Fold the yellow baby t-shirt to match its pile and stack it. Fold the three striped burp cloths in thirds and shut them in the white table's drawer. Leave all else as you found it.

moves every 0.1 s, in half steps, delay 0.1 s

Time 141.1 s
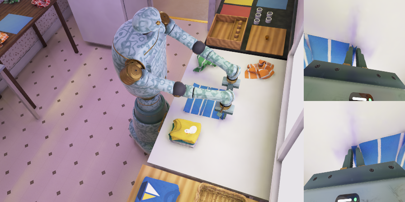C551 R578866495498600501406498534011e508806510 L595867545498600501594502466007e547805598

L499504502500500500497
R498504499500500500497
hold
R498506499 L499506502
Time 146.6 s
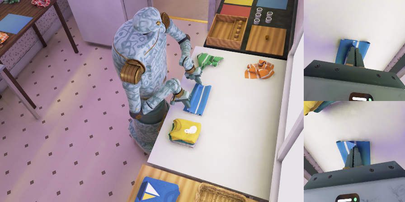C551 R526857514544588483417547531002e441838495 L549858563545588484582453469002e525823644

R504494499 L505494497
R502504501499500498500 L502504499499500498500
R498520499497500495500 L500518500498500493500
R496530501496500493500 L499530502498500493500
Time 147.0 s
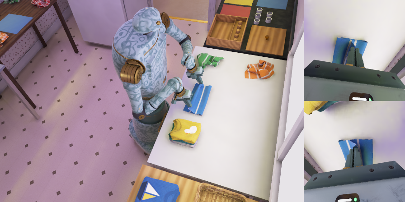C551 R527856514543589484417546531002e443838495 L550857562544589484583453469002e526823643

R496530501498500493500 L498530499497500495500
R496524501497500495500 L498524499497500495500
R496514501 L499514502
hold
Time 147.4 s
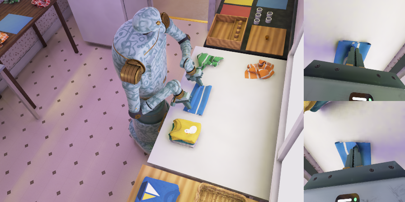C551 R526862514546587482419550530002e438838496 L550863562547586483581450470002e525823645

R500500500501500498500
hold
hold
R498496499501500504524 L498496499501500502524
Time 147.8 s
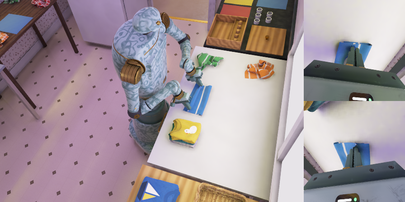C551 R526862514547586482419550530002e437838496 L550863562547586483581450470002e525823645

R498494499502500507500 L498494499502500507500
R498496499505500512500 L498494499505498512500
R496498501506498516500 L496496501506498516500
R493496502506498514500 L493496502504500516500
